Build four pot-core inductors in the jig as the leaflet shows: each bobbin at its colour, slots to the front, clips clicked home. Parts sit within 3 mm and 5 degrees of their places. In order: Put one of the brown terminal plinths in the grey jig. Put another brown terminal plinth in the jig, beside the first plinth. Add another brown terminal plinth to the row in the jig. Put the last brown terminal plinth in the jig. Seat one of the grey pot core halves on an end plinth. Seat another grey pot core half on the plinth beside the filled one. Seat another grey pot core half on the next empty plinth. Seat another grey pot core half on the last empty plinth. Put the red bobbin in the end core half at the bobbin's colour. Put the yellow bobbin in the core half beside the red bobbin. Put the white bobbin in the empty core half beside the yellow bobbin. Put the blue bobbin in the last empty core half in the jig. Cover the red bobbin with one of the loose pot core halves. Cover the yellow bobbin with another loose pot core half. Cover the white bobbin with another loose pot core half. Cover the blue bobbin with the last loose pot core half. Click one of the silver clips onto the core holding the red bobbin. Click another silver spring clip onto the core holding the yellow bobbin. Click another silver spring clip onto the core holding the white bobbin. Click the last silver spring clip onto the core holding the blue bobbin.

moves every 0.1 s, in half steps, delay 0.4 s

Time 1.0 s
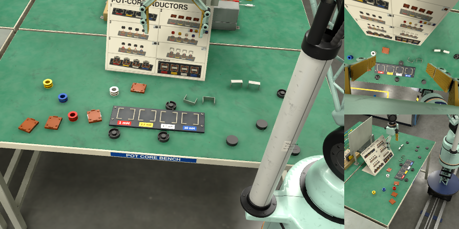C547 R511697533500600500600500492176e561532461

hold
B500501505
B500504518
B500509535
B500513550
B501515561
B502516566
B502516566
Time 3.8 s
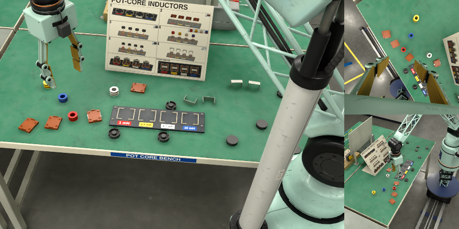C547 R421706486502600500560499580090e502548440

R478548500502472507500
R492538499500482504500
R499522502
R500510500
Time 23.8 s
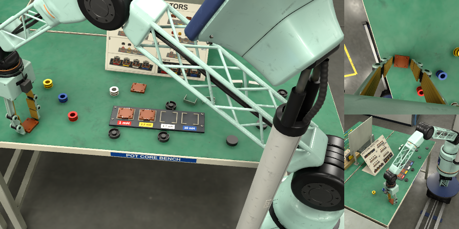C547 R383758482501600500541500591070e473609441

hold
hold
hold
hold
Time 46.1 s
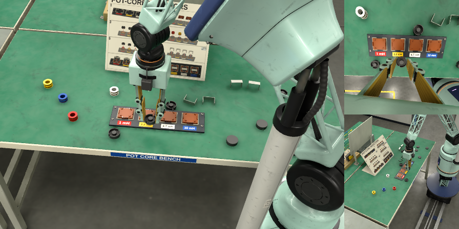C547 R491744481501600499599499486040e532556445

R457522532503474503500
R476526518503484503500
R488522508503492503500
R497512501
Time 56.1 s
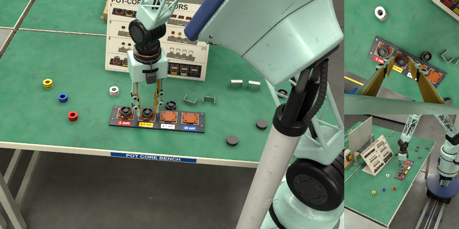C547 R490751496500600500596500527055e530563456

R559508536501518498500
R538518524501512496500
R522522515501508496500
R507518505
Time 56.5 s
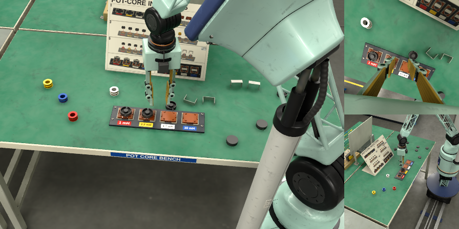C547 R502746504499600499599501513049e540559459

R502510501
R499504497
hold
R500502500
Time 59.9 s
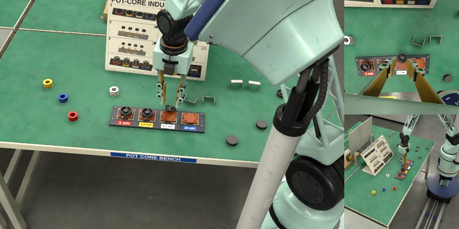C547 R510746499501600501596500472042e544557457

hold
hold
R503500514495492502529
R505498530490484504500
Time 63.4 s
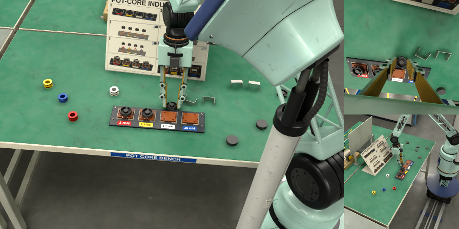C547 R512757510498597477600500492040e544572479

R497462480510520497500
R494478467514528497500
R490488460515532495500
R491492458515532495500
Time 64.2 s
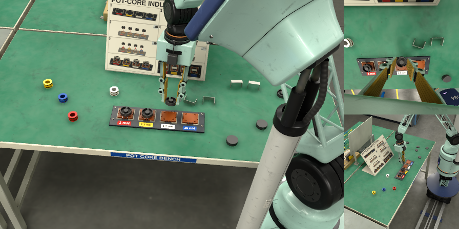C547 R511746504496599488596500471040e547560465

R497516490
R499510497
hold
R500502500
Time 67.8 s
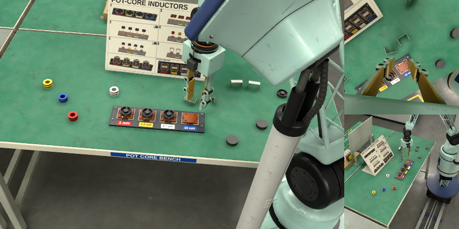C547 R537745503498600500567501426056e561553461

R603502532500528494500
R601502532500528494500
R601502532500528494500
R601504534500528494500
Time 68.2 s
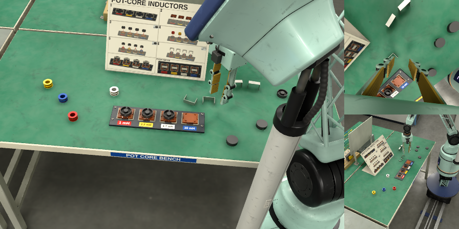C547 R559745510498600500550501414056e575552465

R603504532502530494500
R603506532501528496500
R601506532500528496500
R601510534500528494500
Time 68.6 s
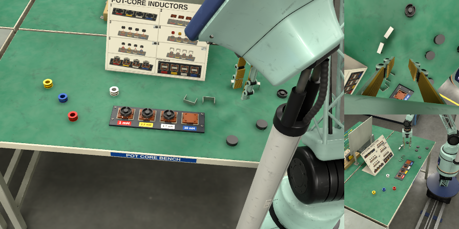C547 R581745517498600499531500405056e589553469

R597512532500526494500
R585514525500524494500
R570516524502520494500
R547520517502514494500
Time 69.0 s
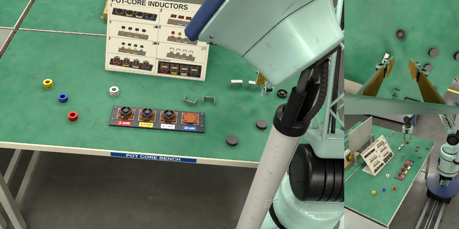C547 R603746524498600499510499401056e603555474

R528524511501508496500
R511518504
R504510500
R498506499
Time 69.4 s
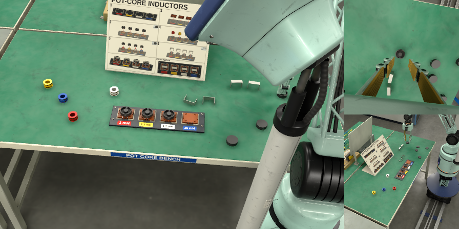C547 R621748530498600499492499400056e615558478

hold
hold
hold
R500516500
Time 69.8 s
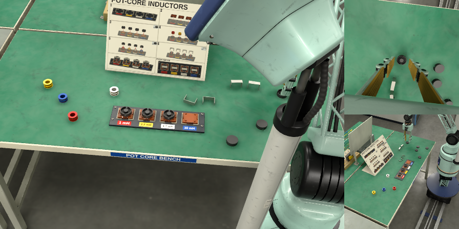C547 R625752531499600499489499401056e617561481

R500530500
R500530500
R500516500
hold
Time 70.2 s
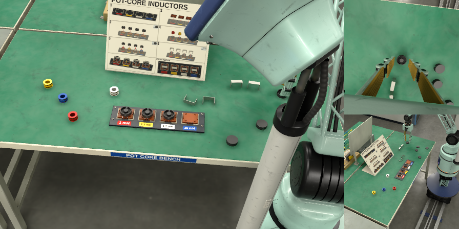C547 R624752531500600500489500401056e617561481

R500502500
R500500500500502500471
hold
hold
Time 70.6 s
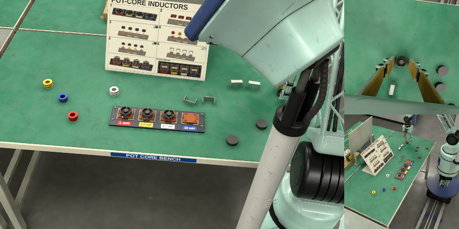C547 R624758531500600500489500401056e617564486

hold
hold
hold
hold
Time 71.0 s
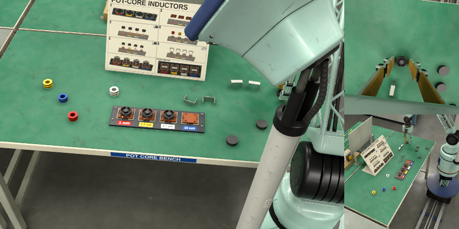C547 R624758531500600500488499401055e617565486

hold
R496484499500494500500
R487468495500486500500
R460456482500474500500
R433456473498464499500
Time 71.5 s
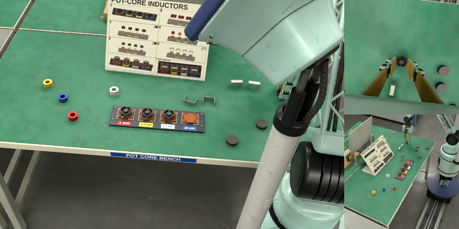C547 R624758531500600500488500401040e617565486

R413462465498456499500
R405472462498454499500
R400480458497454501500
R398484459499454504500
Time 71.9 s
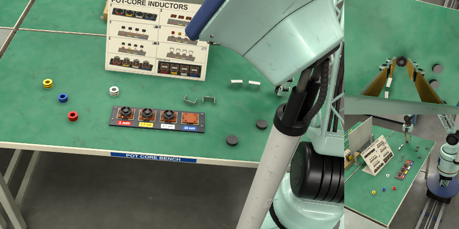C547 R619751529500600500502500400040e614560481

R398490459498452506500
R398492459496452505500
R400494458496454505500
R400494458496454505500
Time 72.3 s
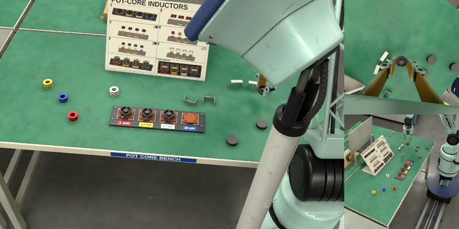C547 R598745520503600501536500407040e599554472

R399498458498452506500
R396500459496452505500
R398502459496454505500
R400504460496454505500
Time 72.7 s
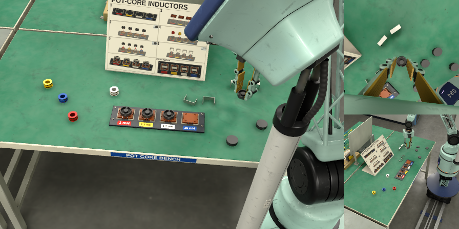C547 R576743512503600501566499425040e586551466

R400508458498454506500
R402510459498456506500
R413512465496460505500
R428514471496466505500
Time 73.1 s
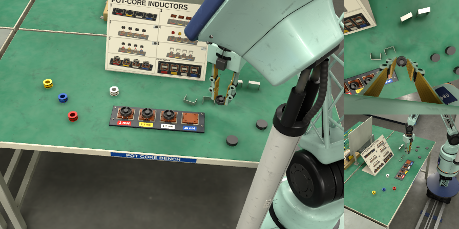C547 R555743503503600501588498453040e572550460

R450520480498476506500
R470524488499484504500
R487520495499492504500
R496512499
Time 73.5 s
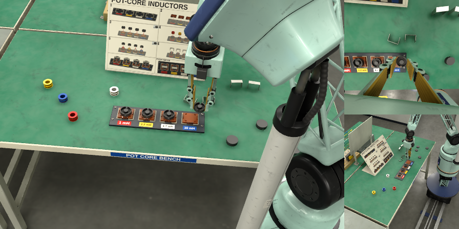C547 R535745495503600501598497482040e558551456

R500504500
hold
R500502500
hold
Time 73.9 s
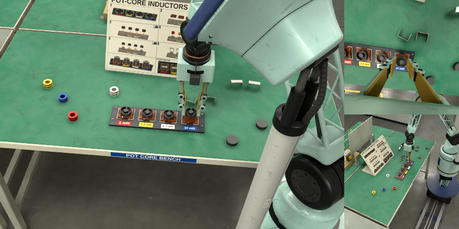C547 R529749493501600500600499493040e552554458

hold
hold
R500508500
R499518497
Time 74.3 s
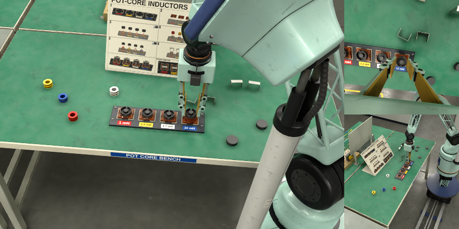C547 R529750493501600500600500493040e552555458

R498520499
R500512500
R500504500
R500502500
hold
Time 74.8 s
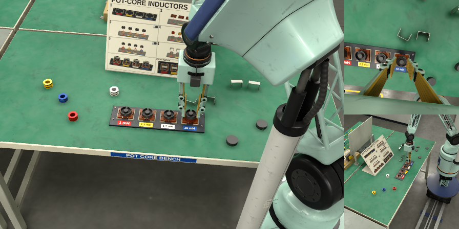C547 R529752493501600500600499493040e551556460

hold
R500500500500500500515
hold
hold
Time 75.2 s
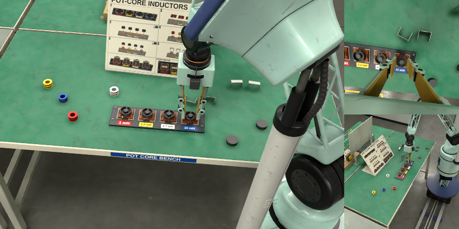C547 R529754492501600500600499493040e550557461

hold
hold
hold
R500486500500500500493
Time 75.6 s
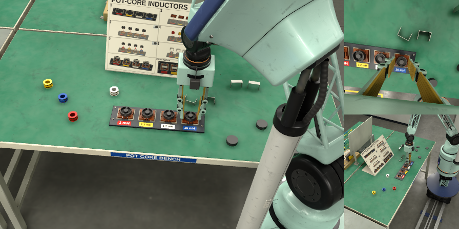C547 R529754493501600500600499493055e550557461

R496472500
R468466500
R437470501
R412478499
R401484499
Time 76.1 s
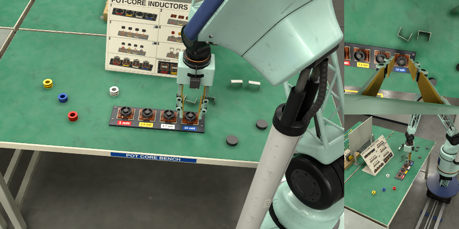C547 R529752493500600500600500493049e550556460

R394490501
R394492501
R395496499
R395498499
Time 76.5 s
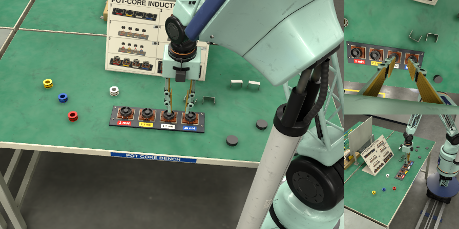C547 R518746493501600501600499492048e547554454

R393498498
R392500500
R394502501
R394502501
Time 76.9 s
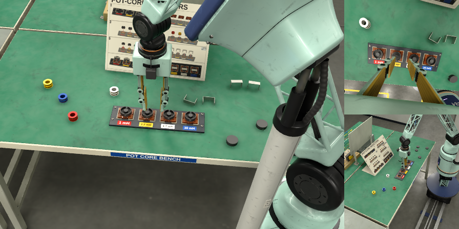C547 R495744493502600501600498492048e535557450

R394504501
R395504499
R392506500
R393508498
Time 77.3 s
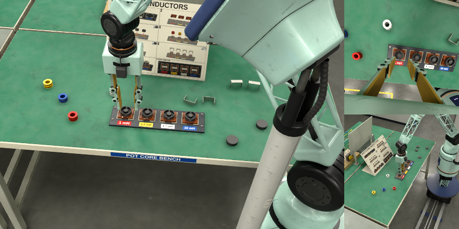C547 R469744493503600500600497493048e523563448

R397512500
R400512501
R413514502
R428518502
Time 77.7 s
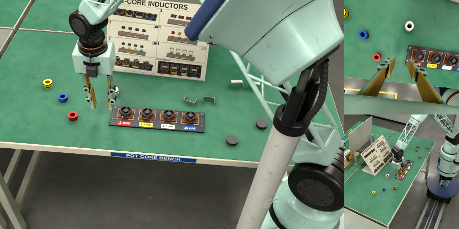C547 R446744493503600500600497492048e511571447

R451522500
R472526500
R488518502
R497512501
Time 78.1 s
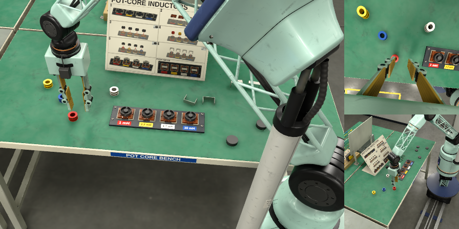C547 R428746492503600500600497492048e499581447

R502506501499500504500
hold
hold
hold
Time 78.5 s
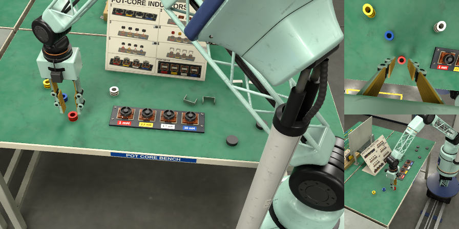C547 R421751493502600500600498493048e494586448

hold
R500514500
R501528498
R500528500
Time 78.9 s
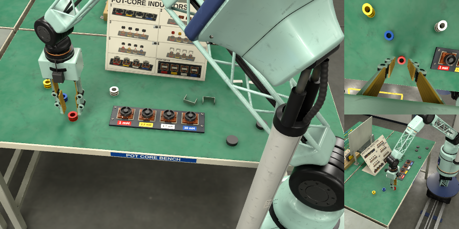C547 R421751493500600499600500493048e495586449

R498516499
hold
hold
R502500501502500501471
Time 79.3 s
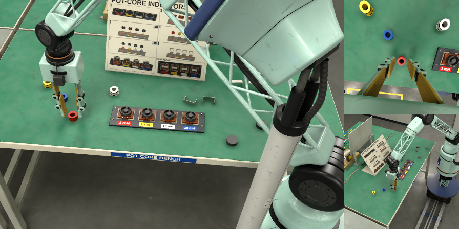C547 R421755492501600499600499493048e494588449

hold
hold
hold
hold
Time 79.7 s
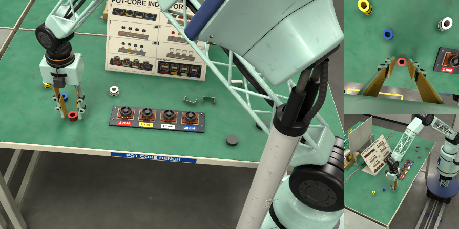C547 R421756493500600500600500493048e493589450

hold
hold
hold
R500484500
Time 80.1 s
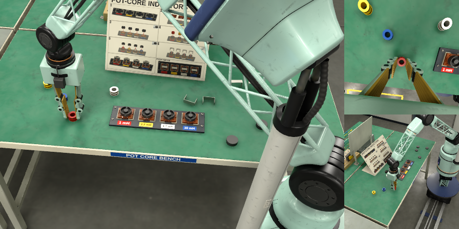C547 R421756493500600500600500493033e493588449

R506464500
R529446503
R554440504
R577446507
R593458509
R601474510
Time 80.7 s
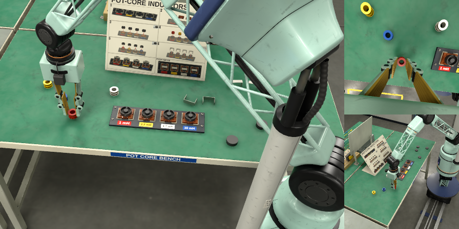C547 R422751493500600501600500493033e494586448

R603484511
R601494510498500495500
R600502509
R587508509
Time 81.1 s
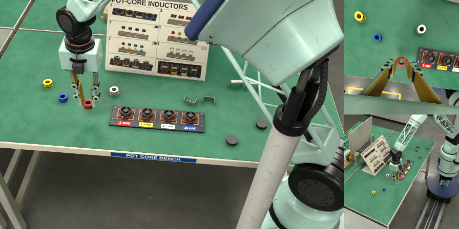C547 R437742494498600501600502493033e507573447

R570514508
R545524505
R525528501
R508520501
